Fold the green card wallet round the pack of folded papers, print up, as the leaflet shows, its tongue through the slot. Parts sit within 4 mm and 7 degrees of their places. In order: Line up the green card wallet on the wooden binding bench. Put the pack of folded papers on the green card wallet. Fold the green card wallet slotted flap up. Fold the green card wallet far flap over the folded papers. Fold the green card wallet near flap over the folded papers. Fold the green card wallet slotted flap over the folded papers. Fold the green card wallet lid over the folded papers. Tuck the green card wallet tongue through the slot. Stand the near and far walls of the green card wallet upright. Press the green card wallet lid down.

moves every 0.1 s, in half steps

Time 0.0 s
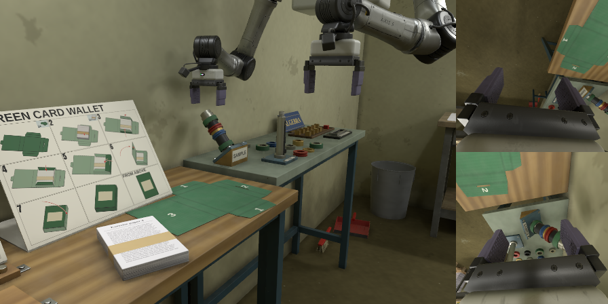C513 R483529556500600500418500557094e513497631 L557512455500600500418500557094e630479489

hold
L521504514500522500500
L556510535500554500500
L584516549500576500500
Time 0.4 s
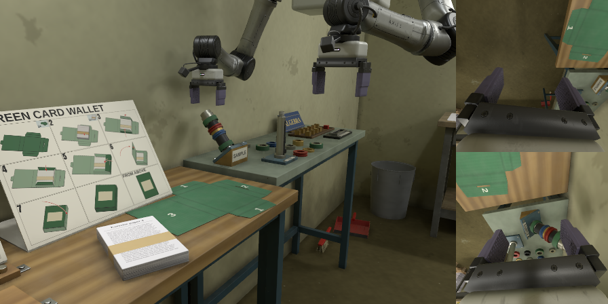C513 R483529556500600500418500557094e513497631 L564514460500600500434500576094e637480489

L587518553500584500500
L585516553500584500500
L585516553502584499500
L587516553502584499500
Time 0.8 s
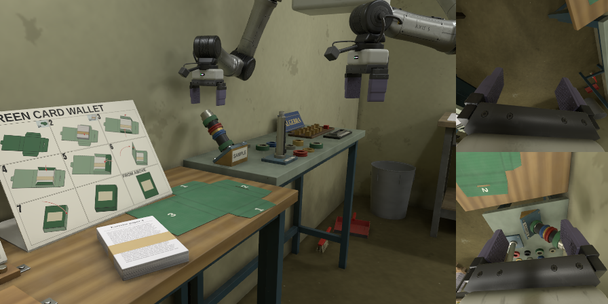C513 R483529556500600500418500557094e513497631 L583517471500600500490500600094e659478489

L585516553502584499500
L585516553500584500500
L585516553501584502500
L565512541502562499500
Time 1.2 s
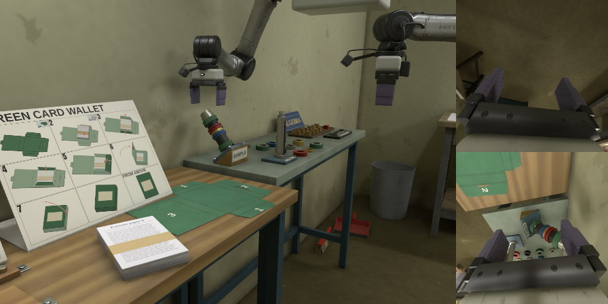C513 R483529556500600500418500557094e513497631 L601520482500600500549500587094e680469490

L530506519502528499500
L502500503
L499500498500500500500
hold
